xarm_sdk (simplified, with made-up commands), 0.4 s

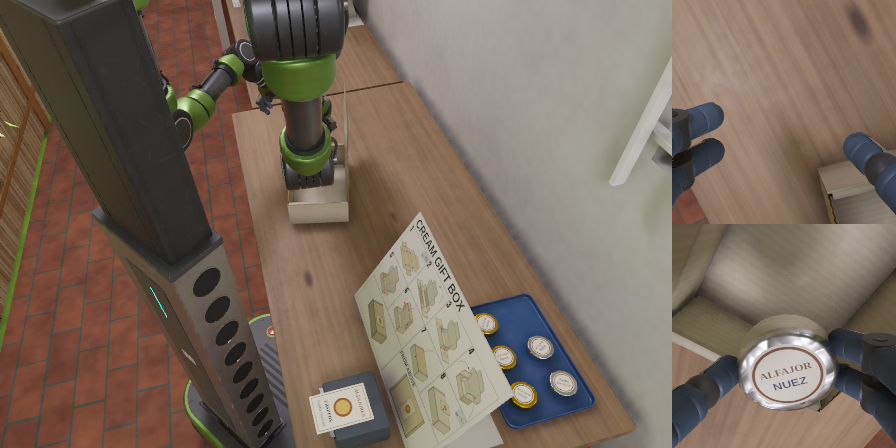R 460 138 136, 2 11 -99, -99 16 0, 49, tips 0 -33 145, 12 33 147, -12 34 147. L 485 303 163, 31 18 -93, 38 -92 -6, 69, tips 0 44 145, 12 -43 147, -12 -42 147. Base. Camera -351 -675 1052, 49 46 -74, 65 -76 -4
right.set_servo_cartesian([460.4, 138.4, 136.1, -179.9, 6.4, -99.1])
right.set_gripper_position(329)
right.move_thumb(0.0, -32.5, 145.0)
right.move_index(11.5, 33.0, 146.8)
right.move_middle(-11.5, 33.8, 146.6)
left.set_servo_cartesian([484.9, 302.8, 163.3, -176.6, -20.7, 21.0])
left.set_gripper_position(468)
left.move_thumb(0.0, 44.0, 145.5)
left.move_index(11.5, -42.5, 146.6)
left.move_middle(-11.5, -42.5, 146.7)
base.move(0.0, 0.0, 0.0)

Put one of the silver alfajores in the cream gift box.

right.set_servo_cartesian([460.2, 137.7, 110.9, -179.9, 6.4, -99.1])
right.set_gripper_position(229)
right.move_thumb(0.0, -21.9, 143.0)
right.move_index(11.5, 25.0, 145.6)
right.move_middle(-11.5, 25.5, 145.5)
left.set_servo_cartesian([484.4, 302.5, 163.6, -176.5, -20.7, 20.9])
left.set_gripper_position(473)
left.move_thumb(0.0, 44.3, 145.5)
left.move_index(11.5, -43.5, 146.6)
left.move_middle(-11.5, -43.7, 146.7)
base.move(-0.1, 0.1, 0.0)
